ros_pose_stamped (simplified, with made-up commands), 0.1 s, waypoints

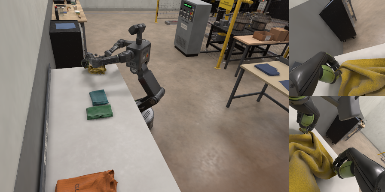R 455 91 879, 6 -3 -100, 91 -42 7, 0, tips 17 43 122, 21 58 126, 4 56 124, -13 52 122, -27 54 109. L 598 223 862, 2 -1 -100, -95 32 -2, 3, tips 17 -41 122, 21 -60 125, 4 -58 124, -12 -55 122, -27 -57 109. Base. Camera -918 1856 2001, 33 -75 -58, -89 -45 8
right_pose: {position: {x: 0.4549, y: 0.0913, z: 0.8793}, orientation: {x: 0.842, y: 0.538, z: 0.018, w: 0.031}}
right_gripper: {position: 0.0000}
right_thumb: {thumb_x: 0.0173, thumb_y: 0.0429, thumb_z: 0.1224}
right_index: {index_x: 0.0214, index_y: 0.0576, index_z: 0.1255}
right_middle: {middle_x: 0.0040, middle_y: 0.0556, middle_z: 0.1242}
right_ring: {ring_x: -0.0127, ring_y: 0.0519, ring_z: 0.1219}
right_little: {little_x: -0.0273, little_y: 0.0539, little_z: 0.1095}
left_pose: {position: {x: 0.5982, y: 0.2229, z: 0.8616}, orientation: {x: -0.584, y: 0.812, z: -0.010, w: 0.007}}
left_gripper: {position: 0.0033}
left_thumb: {thumb_x: 0.0173, thumb_y: -0.0406, thumb_z: 0.1220}
left_index: {index_x: 0.0211, index_y: -0.0600, index_z: 0.1248}
left_middle: {middle_x: 0.0045, middle_y: -0.0579, middle_z: 0.1240}
left_ring: {ring_x: -0.0124, ring_y: -0.0553, ring_z: 0.1217}
left_little: {little_x: -0.0274, little_y: -0.0569, little_z: 0.1095}
base: {forward: 0.0000, left: 0.0000, turn_left: 0.000}

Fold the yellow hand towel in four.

right_pose: {position: {x: 0.4552, y: 0.0912, z: 0.8791}, orientation: {x: 0.845, y: 0.534, z: 0.018, w: 0.028}}
right_thumb: {thumb_x: 0.0173, thumb_y: 0.0590, thumb_z: 0.1153}
right_index: {index_x: 0.0203, index_y: 0.0447, index_z: 0.1206}
right_middle: {middle_x: 0.0043, middle_y: 0.0513, middle_z: 0.1222}
right_ring: {ring_x: -0.0127, ring_y: 0.0534, ring_z: 0.1219}
right_little: {little_x: -0.0271, little_y: 0.0545, little_z: 0.1094}
left_pose: {position: {x: 0.6015, y: 0.2291, z: 0.8822}, orientation: {x: -0.556, y: 0.830, z: -0.031, w: 0.017}}
left_gripper: {position: 0.0000}
left_thumb: {thumb_x: 0.0172, thumb_y: -0.0559, thumb_z: 0.1160}
left_index: {index_x: 0.0199, index_y: -0.0472, index_z: 0.1210}
left_middle: {middle_x: 0.0047, middle_y: -0.0551, middle_z: 0.1227}
left_ring: {ring_x: -0.0124, ring_y: -0.0538, ring_z: 0.1218}
left_little: {little_x: -0.0273, little_y: -0.0576, little_z: 0.1095}
